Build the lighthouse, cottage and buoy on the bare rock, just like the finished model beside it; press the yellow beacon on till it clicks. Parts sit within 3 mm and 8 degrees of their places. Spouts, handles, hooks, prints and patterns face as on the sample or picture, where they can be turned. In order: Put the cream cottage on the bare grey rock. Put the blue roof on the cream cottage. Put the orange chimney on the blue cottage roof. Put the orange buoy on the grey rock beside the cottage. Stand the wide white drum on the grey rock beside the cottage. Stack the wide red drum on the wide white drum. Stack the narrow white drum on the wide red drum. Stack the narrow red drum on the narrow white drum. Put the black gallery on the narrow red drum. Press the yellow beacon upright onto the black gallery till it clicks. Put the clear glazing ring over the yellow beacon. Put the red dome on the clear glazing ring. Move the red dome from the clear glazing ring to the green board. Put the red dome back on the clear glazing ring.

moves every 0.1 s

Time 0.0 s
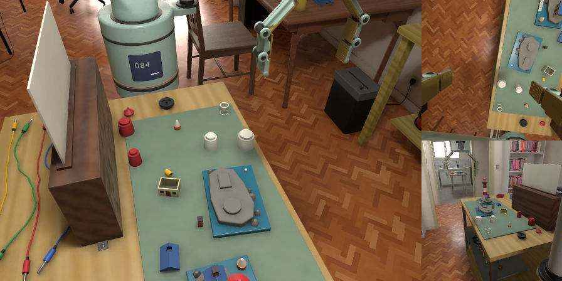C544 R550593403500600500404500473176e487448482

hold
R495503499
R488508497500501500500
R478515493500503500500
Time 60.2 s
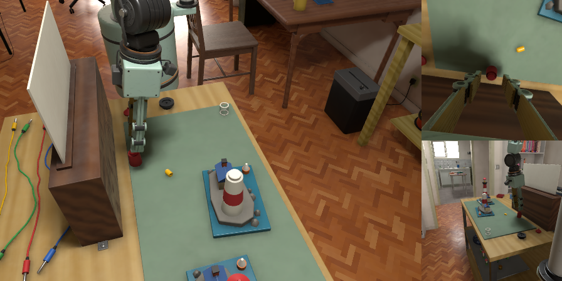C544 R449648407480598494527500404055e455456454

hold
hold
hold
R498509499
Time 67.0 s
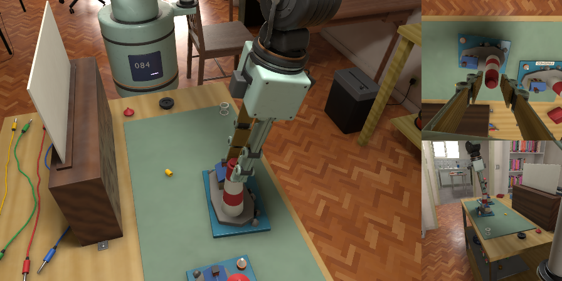C544 R513625361479598497514500401046e486473448

R500479502
R496469511500501500500
R491468522500502500526
R484479536501504501500
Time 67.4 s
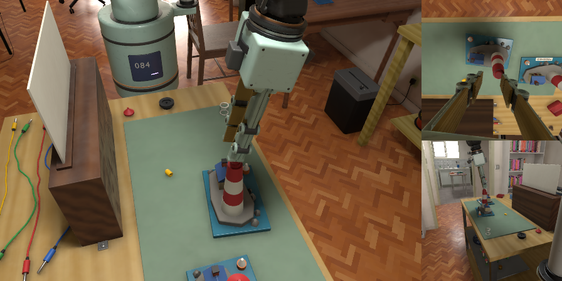C544 R511613368479598497512499401049e483465455

R480493545501506502500
R479506549502508502500
R478509551503509502500
R478513550503510502500
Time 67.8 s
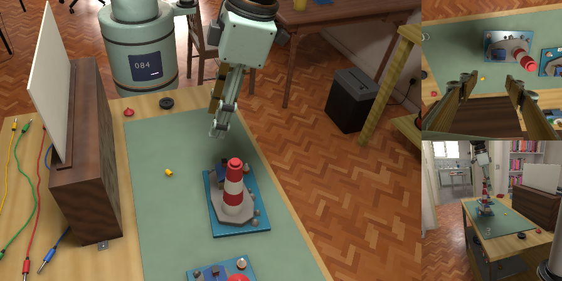C544 R502615388477597499501500400072e478455465

R479516549503510503500
R479517549503509503500
R479518549503509503500
R479517549503510503500
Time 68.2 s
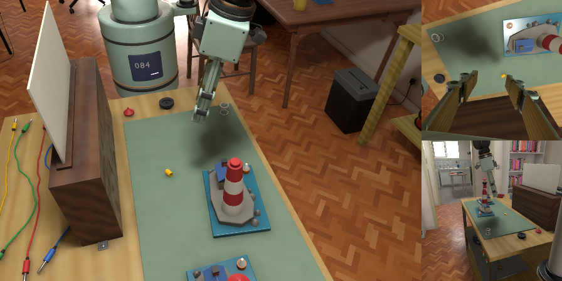C544 R493622409475597504488501401072e477451471

R479517549503510503500
R479517549503510503500
R479517549502509503500
R479517548502509503500
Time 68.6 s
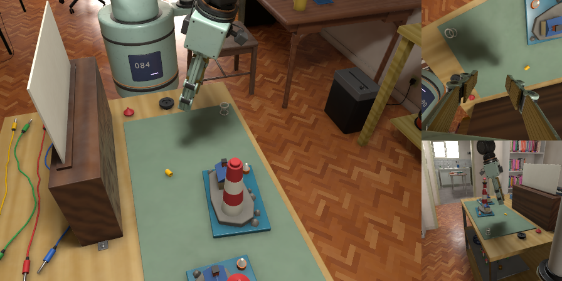C544 R484629429472596508475501403072e476448475

R479517549502509503500
R480518548502510503500
R480519548502510503500
R480522546502509503500
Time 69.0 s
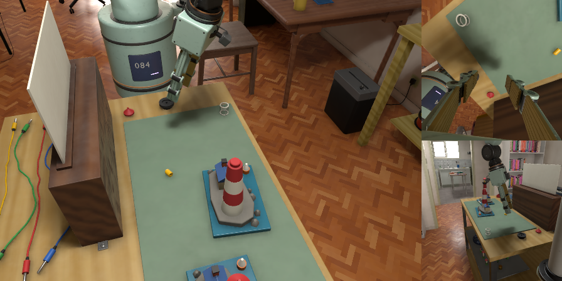C544 R476637449470594513462500408072e478447476

R480524545502509503500
R481526542502508503500
R482528538502507502500
R487529529502504501500
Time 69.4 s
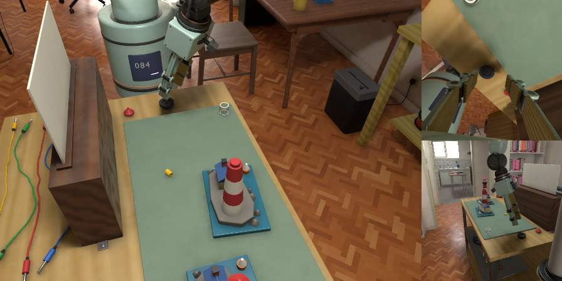C544 R468648466468593517452499412072e483452472

R491528520502502501500
R495523510
R497517504501501500500
R498509502
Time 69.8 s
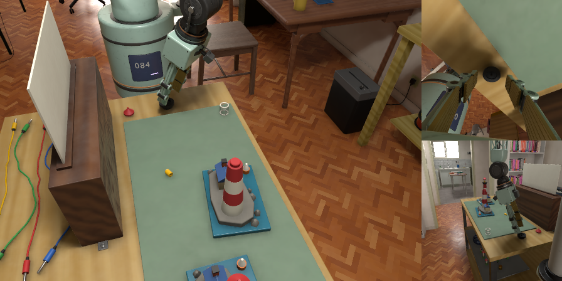C544 R466657470467593518451500413072e488461463

hold
R500500500
hold
R500501500
R498506502
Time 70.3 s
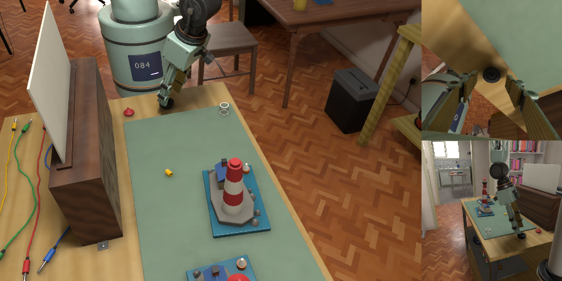C544 R466658470467593519451500413072e489462462

R496513503
R494518503
R494518503
R495514503
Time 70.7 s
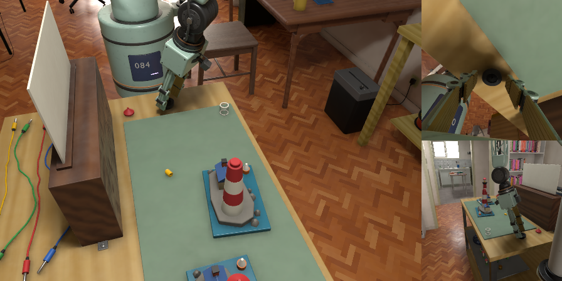C544 R464663472467593519451500413072e491468456

R496510502
hold
hold
hold
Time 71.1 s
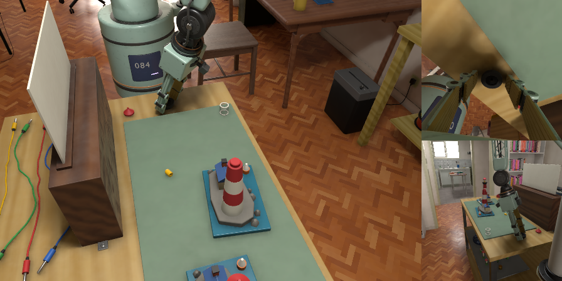C544 R463667472467593519451500413072e492471454

R500500500500500500477
hold
hold
hold
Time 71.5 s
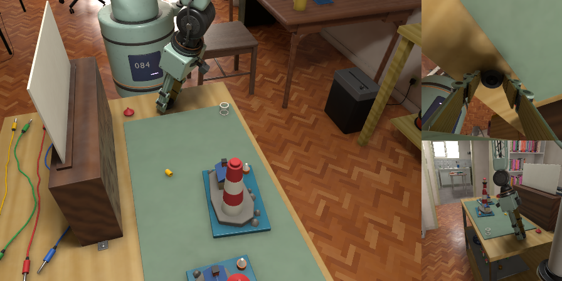C544 R463667472467593519451500413052e492471454

hold
R500500500500500500496
hold
hold
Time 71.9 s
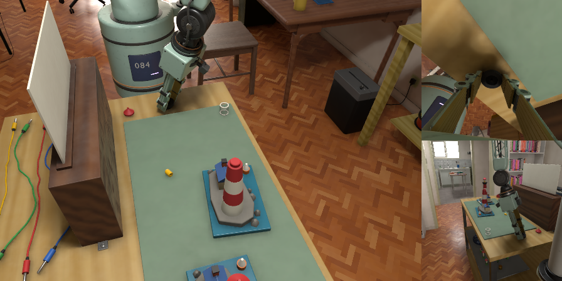C544 R463667472467593519451500413050e492471454

R501490499
R502479496
R507470485
R512469472500499500500
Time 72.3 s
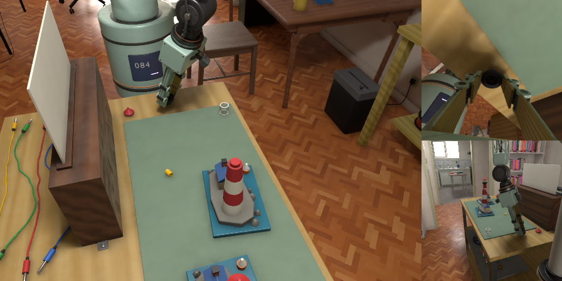C544 R464659470468593518451500413050e488463460

R517470462
R520474456500499501500
R521477453500498501500
R521478453
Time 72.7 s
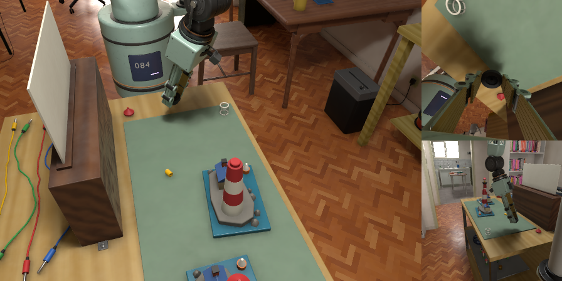C544 R472648453467593519452501412050e482456466

R521479452498498500500
R521479452498498500500
R521480452499498500500
R521480452499498500500
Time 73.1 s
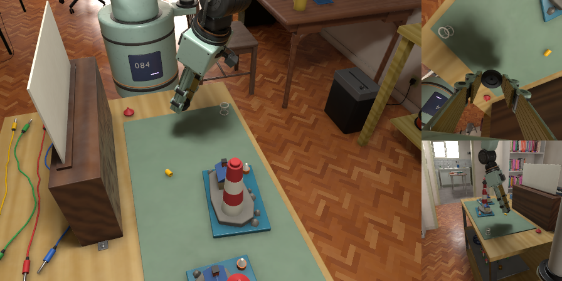C544 R480638433467593518454501411050e481456466

R521480452499497500500
R522479452
R522479452498498500500
R521480452498498500500
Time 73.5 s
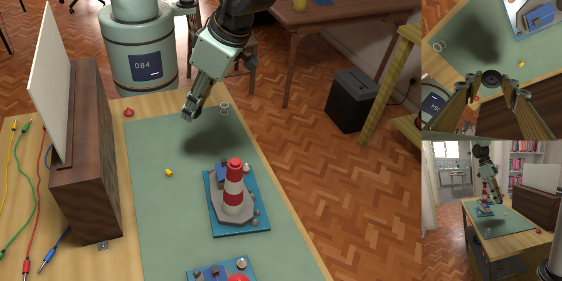C544 R490629414467593517457501410050e481458462

R521480452498497500500
R521480452
R522480452499498501500
R521480452499498501500
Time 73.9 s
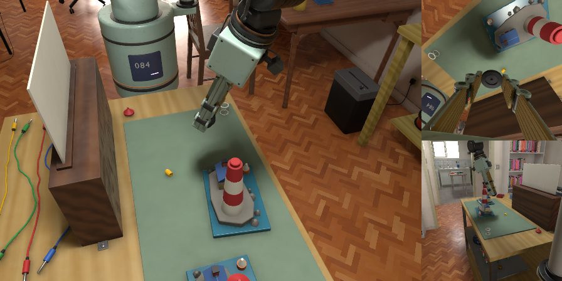C544 R498620394466593516459501409050e484464457

R521481451499498500500
R520480452498498500500
R521483452498498500500
R520487454498498500500
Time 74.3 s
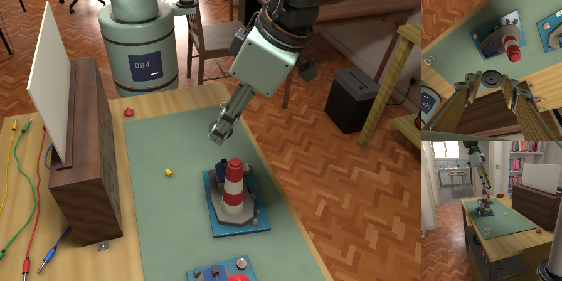C544 R507612374466593516461501408050e487472449

R517495460
R513502468
R508510480498499501500
R503514490
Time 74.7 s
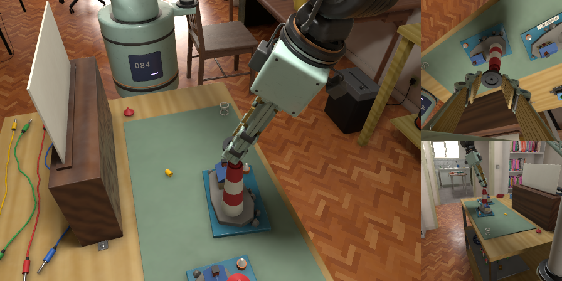C544 R513611362466593515462501408050e491482442

R500511497
hold
hold
hold
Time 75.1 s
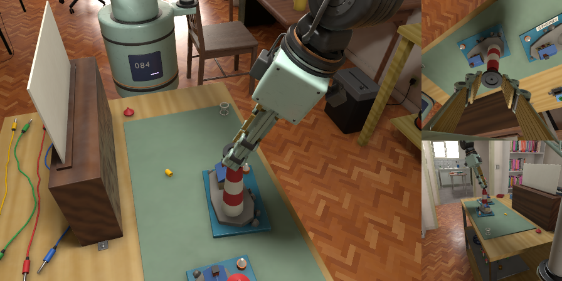C544 R513614361465593514463500407050e492483441

hold
R501502500
R501504500501500500500
R500505500
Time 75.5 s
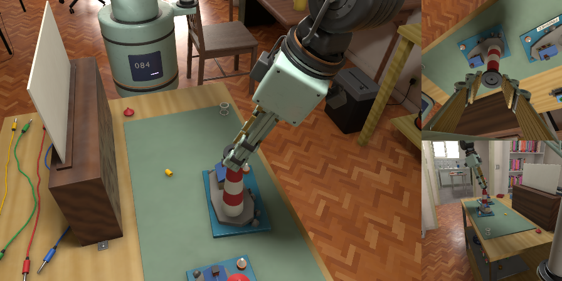C544 R514615361465593514463500407050e492484441

R500505499
R500505500
R500506500
R500506500
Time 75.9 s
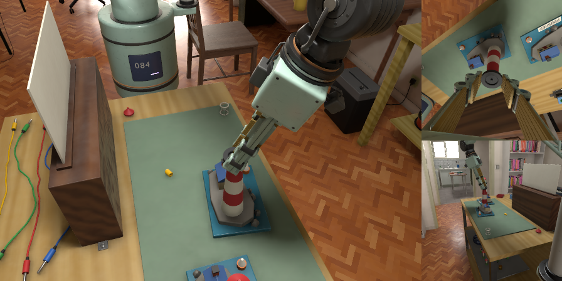C544 R514617360465592515463501407050e492485440

R500505500
hold
hold
R500501500500500499512
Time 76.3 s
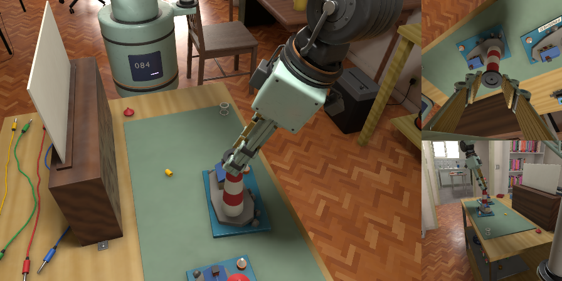C544 R514618360465593514463500407050e492485440

hold
hold
hold
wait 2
R500490500
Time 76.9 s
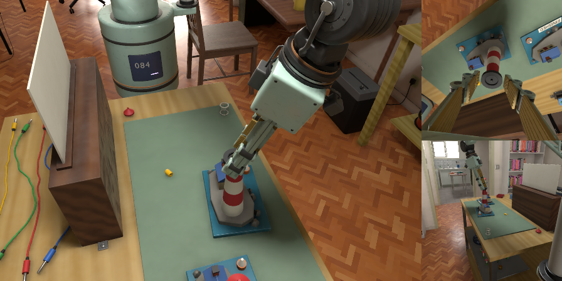C544 R514618360466593515463501407063e492485440

R497479500
R486472502499502499500
R472476503497504498472
R460493505496506496500
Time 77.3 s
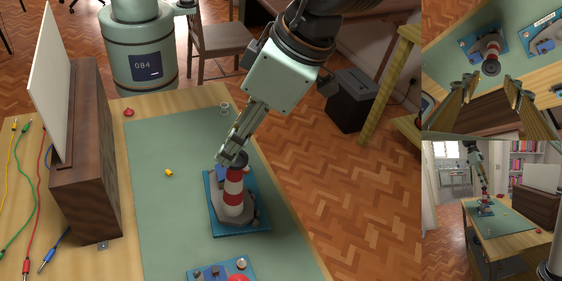C544 R508609361467593513460499408063e487478444

R454512506495507494500
R453527508495508494500
R455529512495509494500
R461530518495509493500
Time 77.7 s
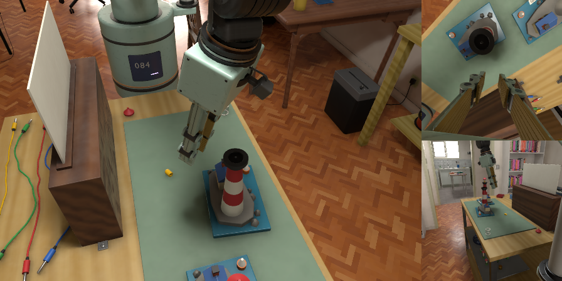C544 R489618365477597510450496414035e472468446

R464531525495509493500
R469531532495508493500
R475531537496508493500
R479530539496509494500
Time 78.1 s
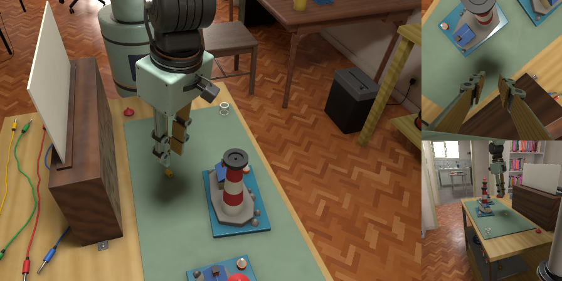C544 R475631377488599505439496421035e462461450

R483532540497509494500
R486535537497508493500
R488537530498508493500
R491536521499506495500
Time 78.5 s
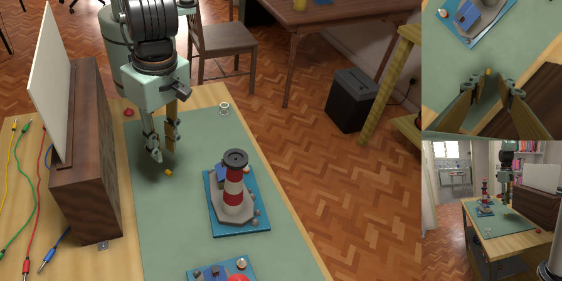C544 R469644391496600500431498428035e456460450

R495533513
R498525506501501499500
R500518502
R500509500
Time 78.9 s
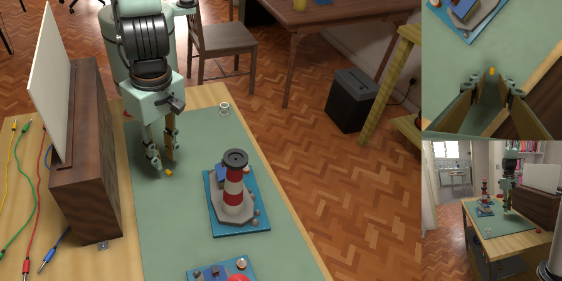C544 R468657396500600500427500431035e456465444

hold
hold
hold
R500506500
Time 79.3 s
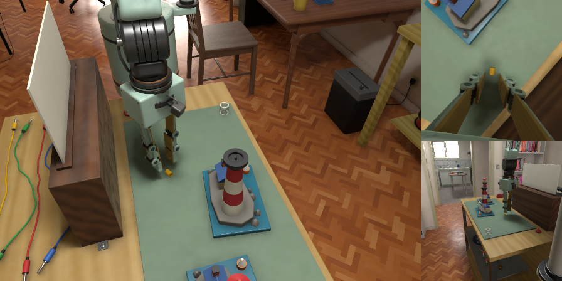C544 R468658396500600500427500431035e456466443

R500512501
R500517500500501500500
R500516500
R500514500
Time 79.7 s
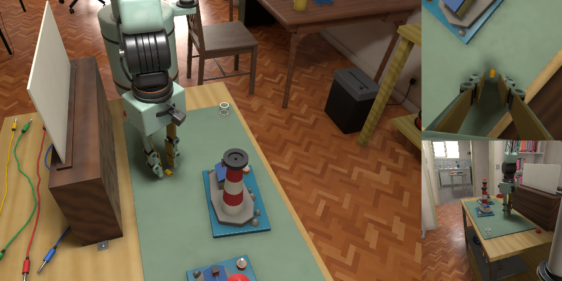C544 R468664396500600500427500432035e457470439

R500510500
hold
R500502500
hold
R500500501500500500474
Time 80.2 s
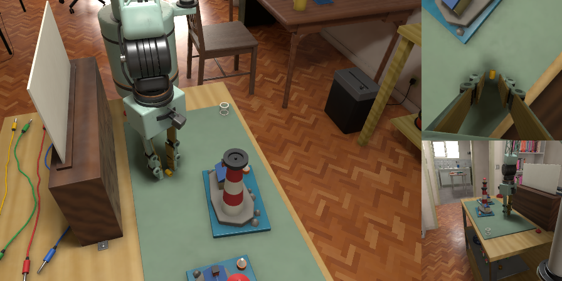C544 R468667396500600500427500432035e457472438

hold
R500500500
hold
hold
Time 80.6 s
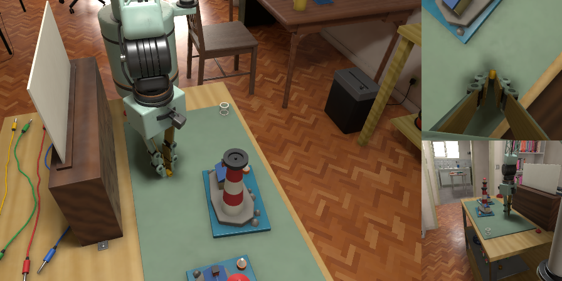C544 R468667396500600500427500432014e457472438

hold
hold
R500500500500500500494
hold
hold
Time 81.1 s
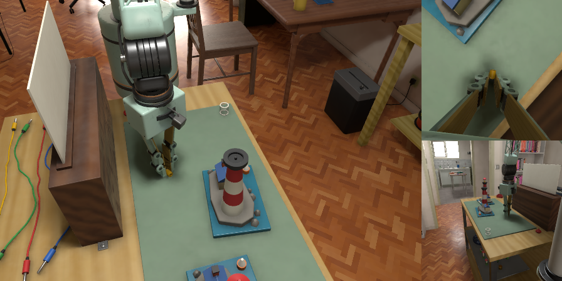C544 R468667396500600500427500432013e457472438

hold
hold
hold
R500490500
R501478500499499501500
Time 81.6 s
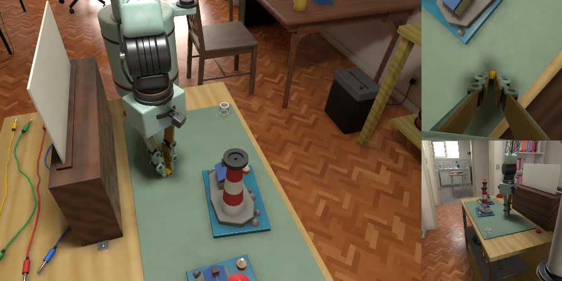C544 R468664396500600500427500432013e457471438

R502467500498495505500
R502465499497492509500
R503467497497490513500
R504471496496489515500
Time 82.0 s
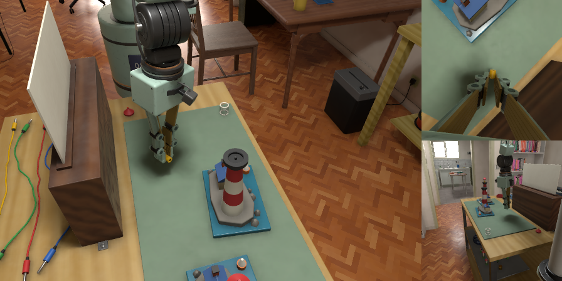C544 R468652396491599496434491425013e461462449

R505474495496489517500
R506475494496489517500
R507475493497489517500
R508476493497489517500
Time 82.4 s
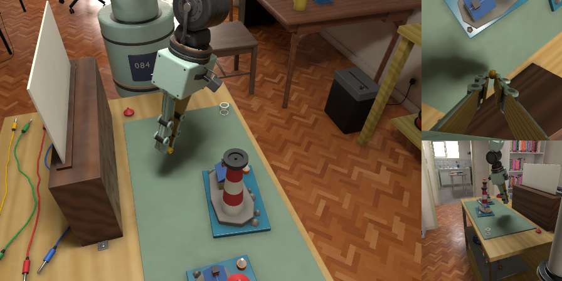C544 R471640393468594487454473416013e472458458

R510477493498489518500
R512478491498489518500
R513479490499490518500
R513480490499490518500
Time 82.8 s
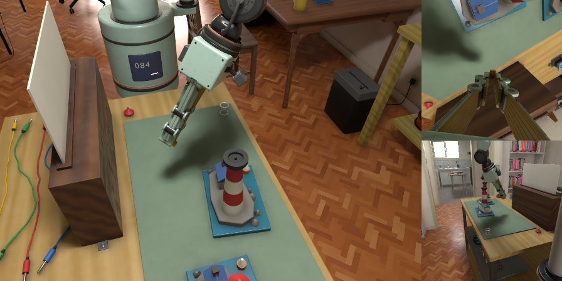C544 R475631390452586480472464411013e483459462

R514481489499490518500
R516483488499490518500
R517484488500491519500
R518485488501492519500
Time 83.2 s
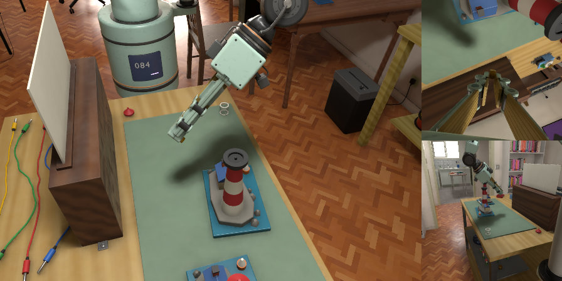C544 R483623385435570472496460408013e496465463

R518486487501492519500
R518488487502492519500
R519489487502493520500
R521489486502493520500
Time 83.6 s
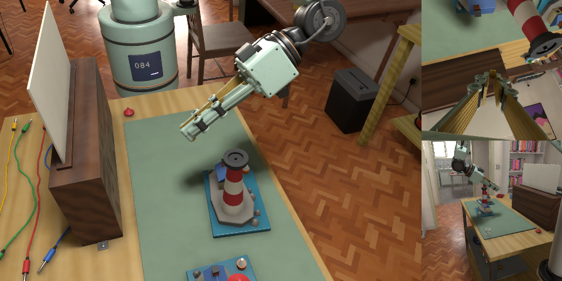C544 R490617380422553468515466407013e509475461

R521490486502493520500
R520491486502494520500
R520491486503494520500
R520491486503495520500
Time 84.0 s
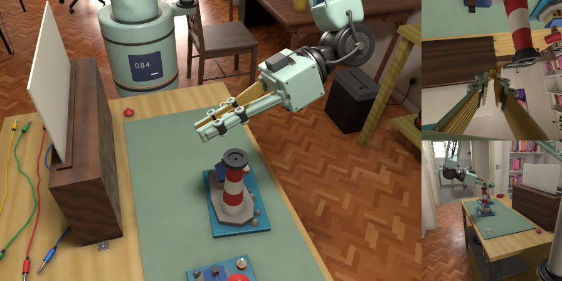C544 R499613374413534464529477407013e521489457

R520492486503495520500
R521493485503496520500
R522493485504497520500
R523494484504497519500
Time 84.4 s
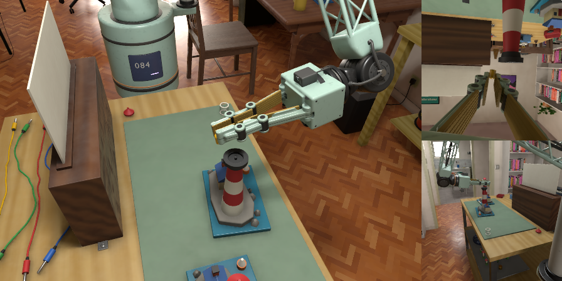C544 R508609368408513463537492407013e531505453

R524498484502497517500
R524503485501498513500
R517510488501498508500
R508514494500498504500
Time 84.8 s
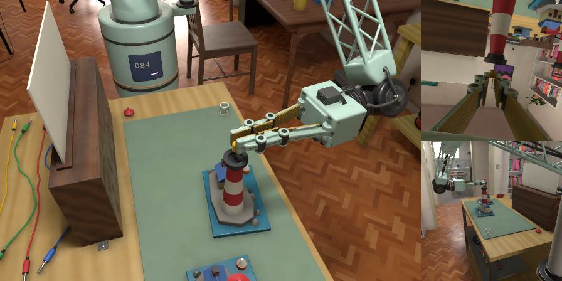C544 R516610363407502463537500407013e537521450

R501511498
hold
hold
hold
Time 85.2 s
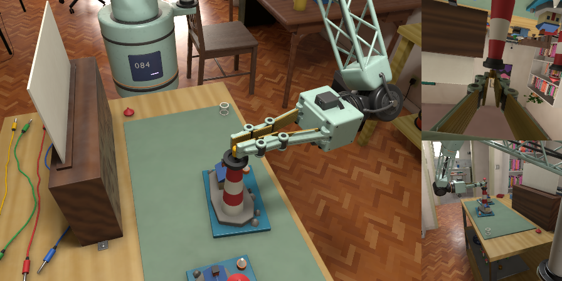C544 R516613363408500461539500408013e538523449

hold
R500502500501500500500
R500504500
R500505500
